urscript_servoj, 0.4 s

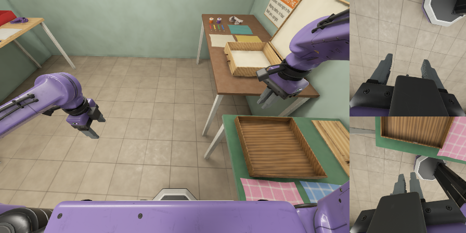R joints 170 -16 -22 114 41 -75 63, 429 -321 332, 0 -1 -100, -94 -33 0, 13. L joints 87 83 102 129 -43 -121 -3, 385 310 232, -1 0 -100, -100 1 1, 66. Torso joints 757. Base. Head 0 55. Camera 126 0 682, 57 0 -82, 0 -100 0
servoj([2.9632, -0.2756, -0.3771, 1.9851, 0.7188, -1.3061, 1.0970]) # right
rq_move(219) # right
servoj([1.5261, 1.4490, 1.7773, 2.2576, -0.7485, -2.1074, -0.0493]) # left
rq_move(75) # left
set_torso([0.757])
set_base([0.000, 0.000, 0.0000])
set_head([0.0002, 0.9597])

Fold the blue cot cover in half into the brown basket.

servoj([2.9537, -0.2717, -0.3785, 1.9772, 0.7185, -1.3054, 1.0973]) # right
servoj([1.5251, 1.4407, 1.7758, 2.2506, -0.7503, -2.1081, -0.0479]) # left
set_base([0.005, 0.000, -0.0182])
